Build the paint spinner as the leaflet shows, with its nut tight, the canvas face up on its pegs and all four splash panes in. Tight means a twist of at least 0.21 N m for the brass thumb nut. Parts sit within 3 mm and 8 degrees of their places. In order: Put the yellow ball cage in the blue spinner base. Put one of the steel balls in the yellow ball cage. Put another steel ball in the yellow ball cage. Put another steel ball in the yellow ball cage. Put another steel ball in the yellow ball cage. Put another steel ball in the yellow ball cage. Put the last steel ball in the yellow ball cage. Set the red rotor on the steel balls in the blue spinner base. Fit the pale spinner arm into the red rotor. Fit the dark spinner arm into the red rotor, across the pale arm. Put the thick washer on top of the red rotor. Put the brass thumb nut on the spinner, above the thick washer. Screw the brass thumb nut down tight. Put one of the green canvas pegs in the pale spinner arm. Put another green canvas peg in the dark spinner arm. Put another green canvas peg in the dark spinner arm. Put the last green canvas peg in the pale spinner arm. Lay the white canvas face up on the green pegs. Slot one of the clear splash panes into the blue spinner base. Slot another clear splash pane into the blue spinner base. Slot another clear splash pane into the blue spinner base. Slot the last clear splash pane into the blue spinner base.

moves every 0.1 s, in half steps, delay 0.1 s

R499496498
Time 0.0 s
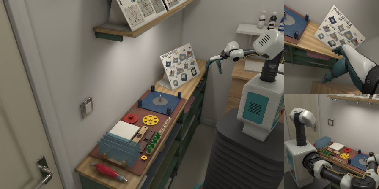C533 R633689632500600500428500569096t515488623i521606624m504606625r487607622l472604602e726630587

R498492497
R498480497e502484499
R498464497e500460497
R499448498e499444496
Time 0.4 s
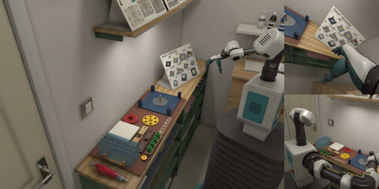C533 R633687632500600500428500569096t515488623i521606624m504606625r487607622l472604602e726628587

R499450498e501446494
R499462498e500458497
R499464498e500462500
R499464498e500460500
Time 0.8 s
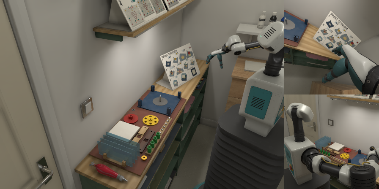C533 R633677632500600500428500569096t515488623i521606624m504606625r487607622l472604602e725616586

R496460498e499454498
R496466498e498462501
R498466497e500466500
R499464498e501466502
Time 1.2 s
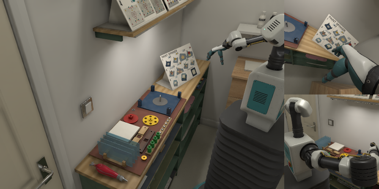C533 R633670632500600500428500569096t515488623i521606624m504606625r487607622l472604602e724606585

R497460500e501460502
R497464500e500462503
R499474498e501472504
R498486497
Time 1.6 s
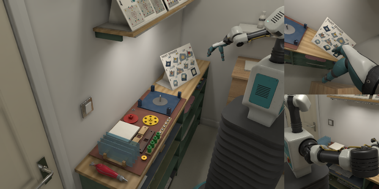C533 R633663632500600500427500569096t515488623i521606624m504606625r487607622l472604602e724596585

hold
hold
R497496500
hold
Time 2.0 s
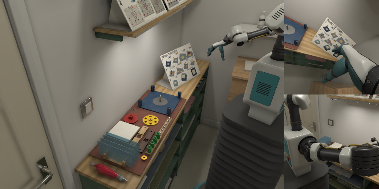C533 R633662632500600500428500569096t515488623i521606624m504606625r487607622l472604602e724594586

R500494503503500500500
R509492518507500502500
R520492535511500504500
R530498550515500506500
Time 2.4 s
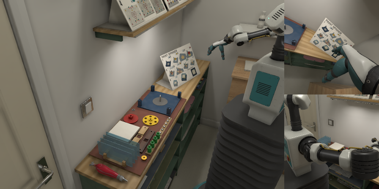C533 R634662635499600503428497569096t515488623i521606624m504606625r487607622l472604602e725597586

R534506560518500506500
R530520558517502505500
R522532551514502502500
R514530537510502500500e494604492
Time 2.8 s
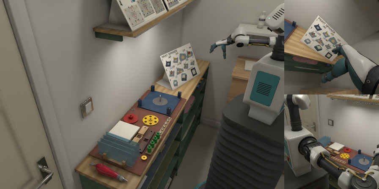C533 R641665648494599514428486568096t515488623i521606624m504606625r487607622l472604602e732623586

R499524518506500501500
R487520506
R487520503502498499500
R491520505
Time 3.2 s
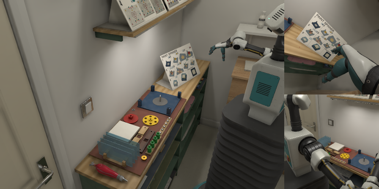C533 R641671652494598517428484568096t515488623i521606624m504606625r487607622l472604602e727648584

R491520505
R480530501499496498500
R459546494498492497500
R440556486495488497500
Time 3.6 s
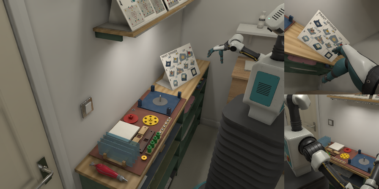C533 R638677653494598517427485566096t515488623i521606624m504606625r487607622l472604602e719660583

R423556474493486495500
R415548463493482495500
R408538455493480495500
R410526451493480495500
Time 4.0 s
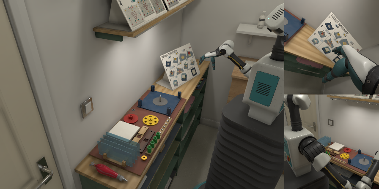C533 R622689647496599511419490558096t515488623i521606624m504606625r487607622l472604602e695680578

R408518445492478496500
R411510443493476498500
R410502438495474497500
R415494437495476497500
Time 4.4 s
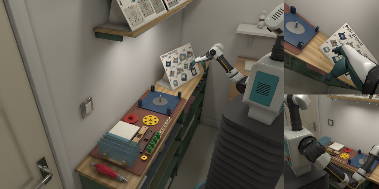C533 R603693636497600505410495544096t515488623i521606624m504606625r487607622l472604602e670687571

R414488433495474497500
R417484430496474498500
R420480428497472500500
R425474427499472498500
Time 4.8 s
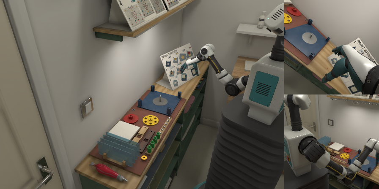C533 R585692621499600501403499526096t515488623i521606624m504606625r487607622l472604602e650686564

R426470423499472498500
R437470430499476498500
R452476446499480498500
R471482464500486500500
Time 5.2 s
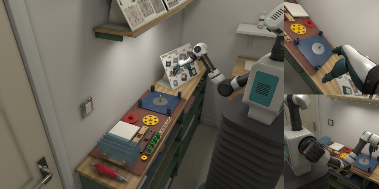C533 R571686607500600500400500507096t515488623i521606624m504606625r487607622l472604602e634682555

R489490483
hold
hold
hold
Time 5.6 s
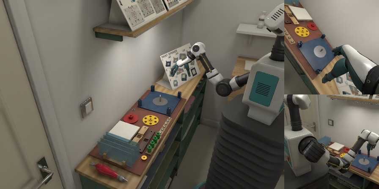C533 R568685604500600500400500503096t515488623i521606624m504606625r487607622l472604602e630680553

hold
R499496496
R499494496
R501494494
hold
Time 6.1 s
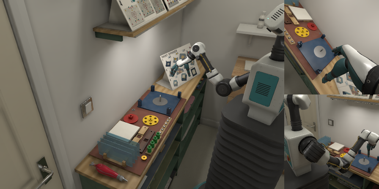C533 R568685604500600500400500503096t515488623i521606624m504606625r487607622l472604602e630680553

hold
hold
B500502501
B501508507
B502519517
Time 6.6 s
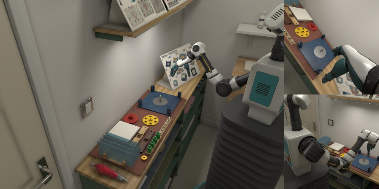C533 R568685603500600500400500503096t515488623i521606624m504606625r487607622l472604602e630680552

B503530527
B503541536
B504551545
B504558551
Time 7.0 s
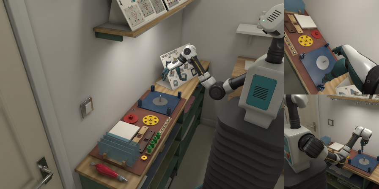C533 R547685586500600500400500494096t515488623i521606624m504606625r487607622l472604602e616680542

B504562554
B504566558
B504566559
B504565558
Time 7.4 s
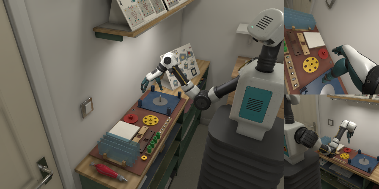C533 R513685548500600500403500478096t515488623i521606624m504606625r487607622l472604602e589680518

B504563556
B504558551
B504551545
B504542537
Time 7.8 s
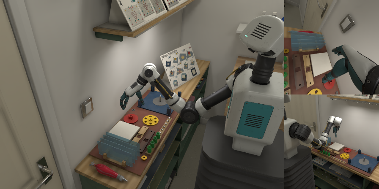C533 R486685507500600501407500462096t515488623i521606624m504606625r487607622l472604602e566680489

B503532528
B502520518
hold
hold
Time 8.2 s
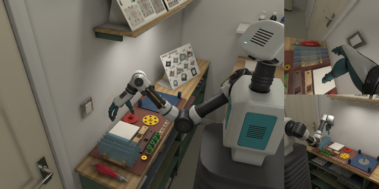C533 R476685486500600501410500455096t515488623i521606624m504606625r487607622l472604602e555680472

hold
hold
hold
hold
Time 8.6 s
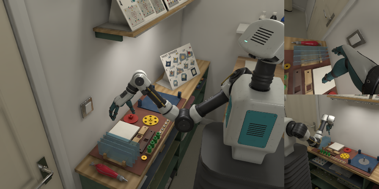C533 R477685488500600500410500456096t515488623i521606624m504606625r487607622l472604602e555680471

hold
R502496499
hold
hold
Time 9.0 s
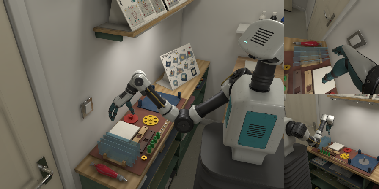C533 R476685487500600500410500456096t515488623i521606624m504606625r487607622l472604602e555680471

hold
Rm500499500
Ri498500500m500488501r500494501l500499500
Ri496500500m500457488r500467498l502482507
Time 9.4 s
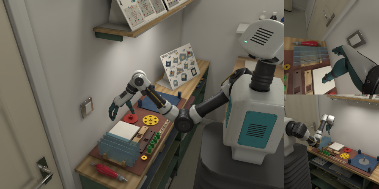C533 R476685487500600500410500456096t515488623i521606624m504605625r487606622l472604602e555680471

Ri495500500m501443464r502439474l505451500
Rm502459455r502447453l507439474
Ri498500500m502483468r504473453l505459452
Rm501496487r501494475l503487463
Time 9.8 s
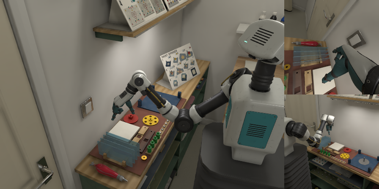C533 R476685487500600500410500456072t515488623i516604624m505546585r490542585l478542589e555680471

Rm500498493r500499492l500500483
Rr500501495l501501496
R504500502500502500500t500510501i500490501m500500497r500501496l500501497
R513508513499504498500t500512502i500489502
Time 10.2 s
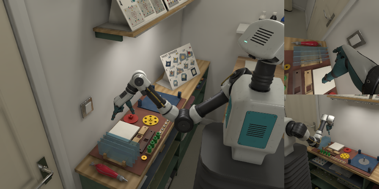C533 R476685487500600500410500456071t515488623i515605624m506543575r490540568l479539561e555680471

R521520527496510498500t500513500i500487499l500500499
R529530540493514498500t500510496i500487491
R537538553493516498500t500511489i500487485
R545546564493520498500t501512483i501490485
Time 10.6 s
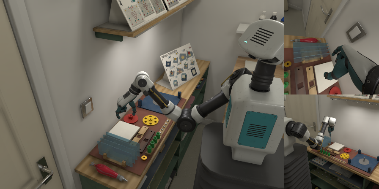C533 R481690494501600497407500463043t515506622i515584619m506543574r490540566l478539560e559684476

R550550570490524497500t501510487i501491492
R554554575489524496500t500507493i500497497
R552554576490524497500i500497499
R551554574489524499500t500501499
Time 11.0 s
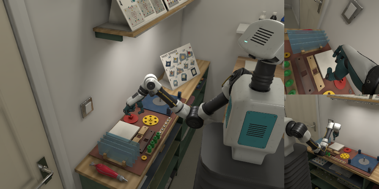C533 R491702510502599490402500479026t516518607i516575608m506544574r490540566l478539560e574691491

R553554573490524500500t500503499i501495499m500500499r500500499l500500499
R553554573490526500500t500500499i500499500m501500500r500500499l501500500
R551554572490524500500t500504499i500496499m500500499r500500499l501500499
R546550568490522500500t500501500i499502500m500500501r500500501l500500501
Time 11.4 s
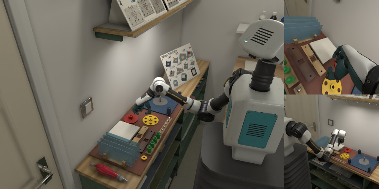C533 R502714526500598482400500497023t516520606i517571607m507544574r490540565l479539559e593692506

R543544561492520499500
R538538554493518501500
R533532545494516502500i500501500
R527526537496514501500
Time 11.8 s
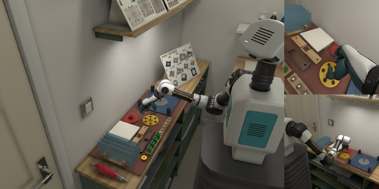C533 R510723539497597475401500511022t516521606i517573607m506544575r490540566l478539560e607688516

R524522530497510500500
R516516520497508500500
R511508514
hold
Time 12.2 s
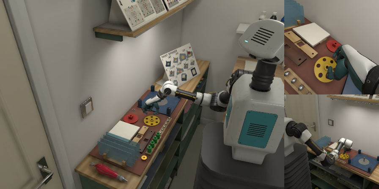C533 R514728545495596473402500518022t516521606i517573607m506544575r490540566l478539560e613686520

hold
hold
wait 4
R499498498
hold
